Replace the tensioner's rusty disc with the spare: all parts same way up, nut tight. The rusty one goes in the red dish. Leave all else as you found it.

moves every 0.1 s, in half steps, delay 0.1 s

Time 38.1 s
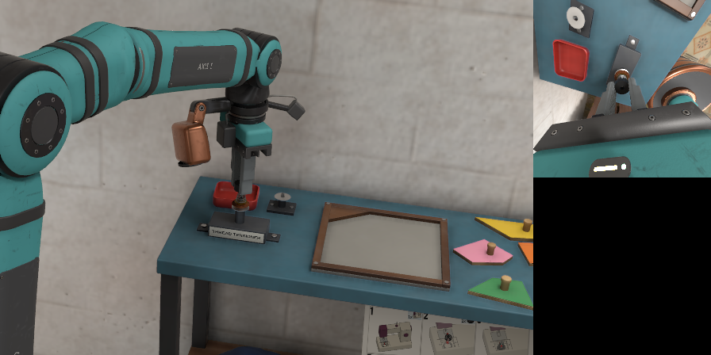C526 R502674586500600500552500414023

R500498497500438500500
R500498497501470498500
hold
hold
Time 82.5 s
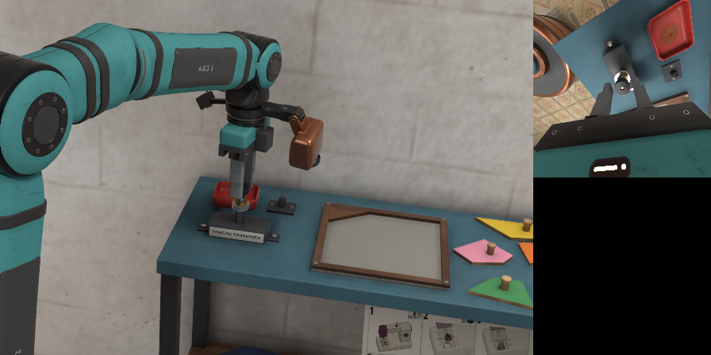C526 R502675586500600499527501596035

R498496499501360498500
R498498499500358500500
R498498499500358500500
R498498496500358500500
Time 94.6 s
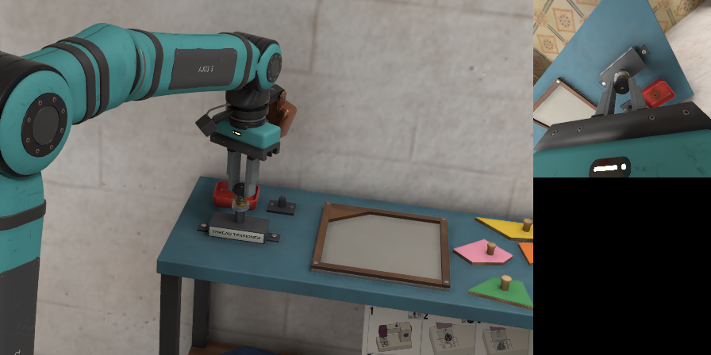C526 R502675586500600500426500567024

R498498499500642500500
R498498499500642500500
R498498499500642500500
R498498499500642500500
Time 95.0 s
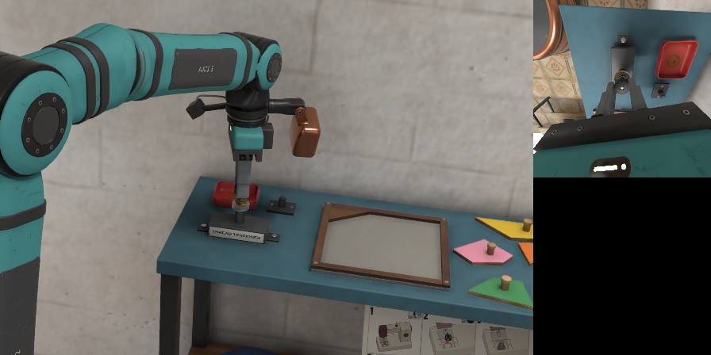C526 R502675586500600500500500600024

R498498499500640500500
R498498499500640500500
R498498499500640500500
R498498499500642500500
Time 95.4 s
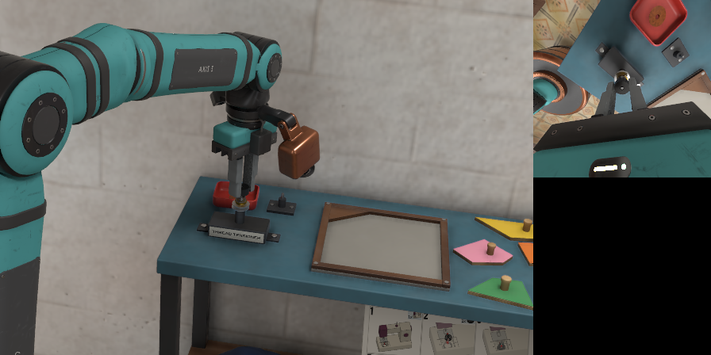C526 R502675586500600500574500567024

R498498499500638500500
R498498499500624500500
R498498499500600500500
R498498499500564500500
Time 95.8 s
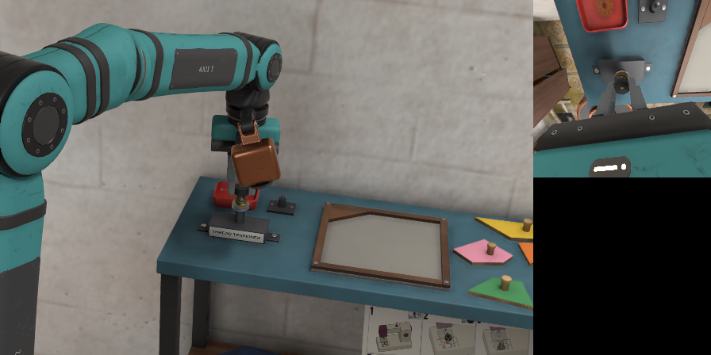C526 R502676586500600500600500493024

hold
hold
hold
hold
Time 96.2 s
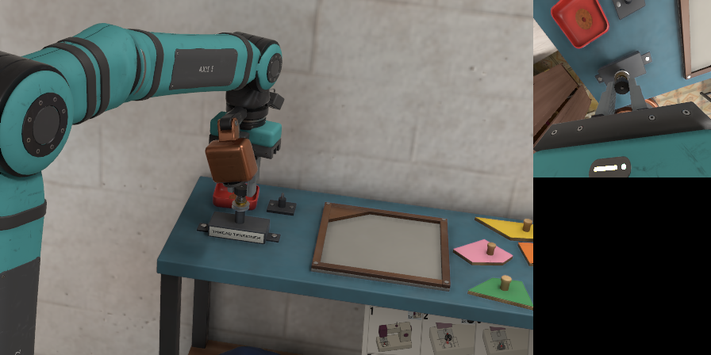C526 R502676586500600500594500465024

R497498497500470500511
R497498497500438500500
R498498496500402500500
R500496497501382498500
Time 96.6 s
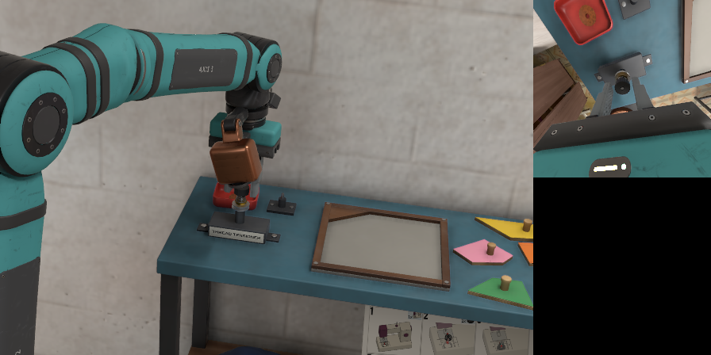C526 R502676586500600500598500478035

R500496497501372498500
R498496499501370498500
R497498497500370500500
R498498499500370500500
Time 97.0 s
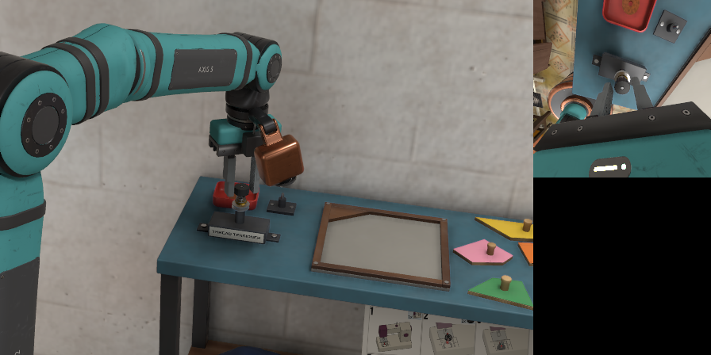C526 R502676586500600500588500548035

R498498499500370500500
R500496497501370498500
R498496496501370498500
R498496496501370498500
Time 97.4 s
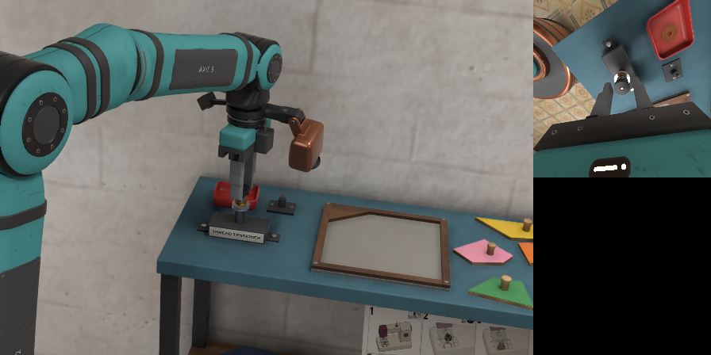C526 R502676586500600500539500592035

R498498499500370500500
R498498499500372500500
R498498499500386500500
R500496497500408500500
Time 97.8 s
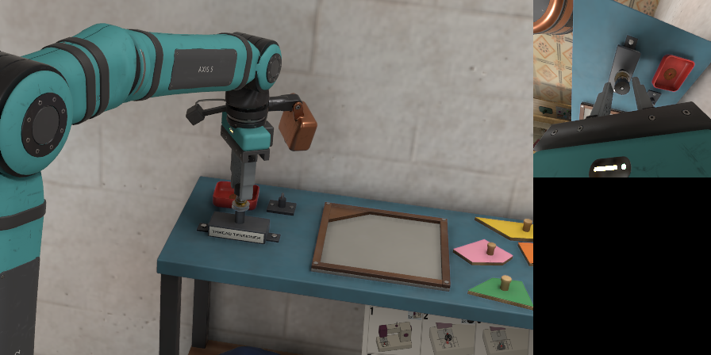C526 R502676586500600500455500590035

R500496497500442500500
hold
hold
R497498497501500498465
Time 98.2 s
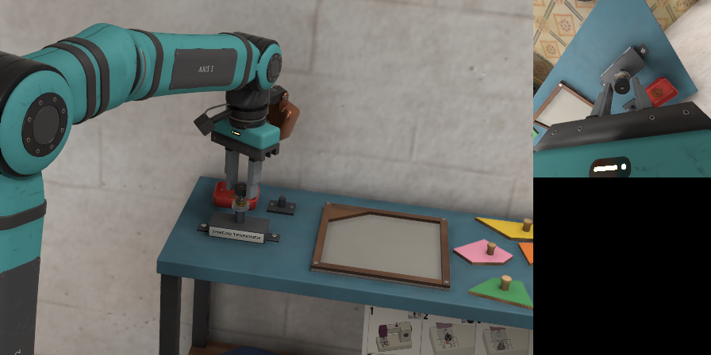C526 R502676586500600500422500563035

hold
hold
hold
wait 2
R498498499500530500500
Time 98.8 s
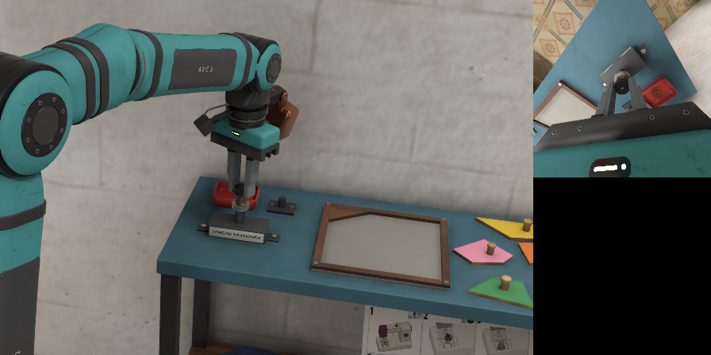C526 R502676586500600500422500563023

R498498499500562500500
R498498499502598501500
R498496499502616501500
R497496497502626501500
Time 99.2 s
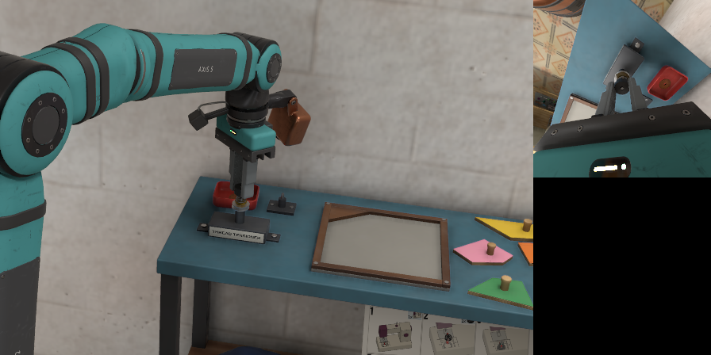C526 R502676586500600500443500582023

R497496497502630501500
R497496497500630500500
R497496497502630501500
R497496497500632500500
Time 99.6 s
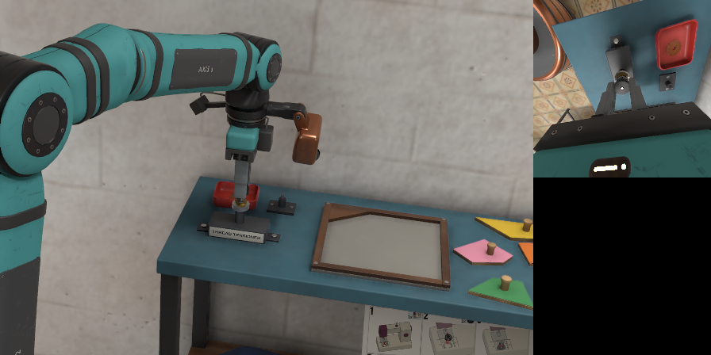C526 R502676586500600500523500597023

R497496497500634500500
R497496497501634498500
R497496497501634498500
R500496497500634500500
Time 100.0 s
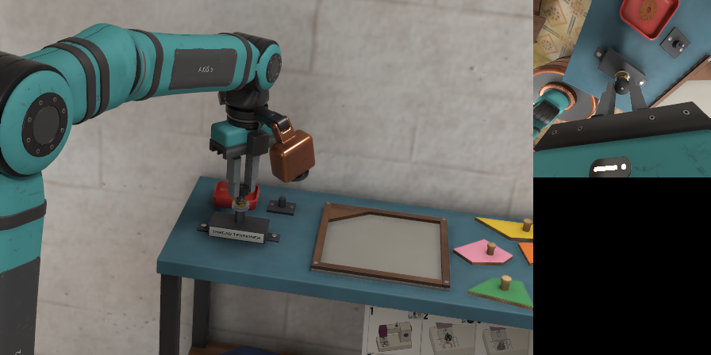C526 R502676586500600500584500555024

R499496494502632501500
R499496494502620501500
R497496495502600501500
R497496495500566500500
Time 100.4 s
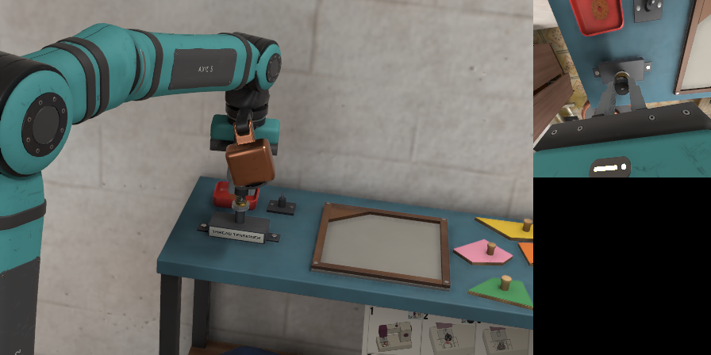C526 R502676586500600500599500487022

R497496495500538500500
hold
hold
hold
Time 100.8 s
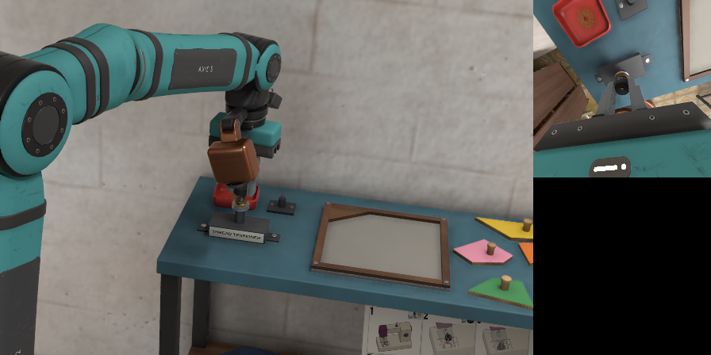C526 R502676586501600500595499469022

R497496495500508500523
hold
hold
hold
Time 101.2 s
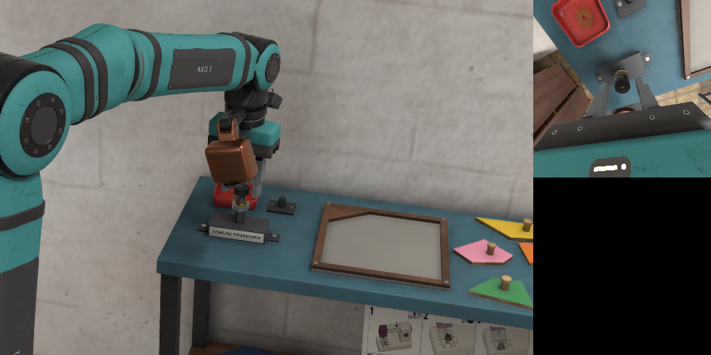C526 R502675586501600500594500467045

R500498500500502500525
R498492499
R498482499
R500458497
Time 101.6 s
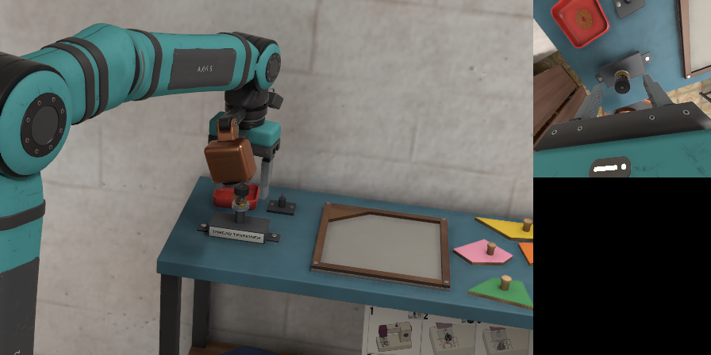C526 R502675586501600500594500465070

R500434497
R500416497
R497412497
R497430497
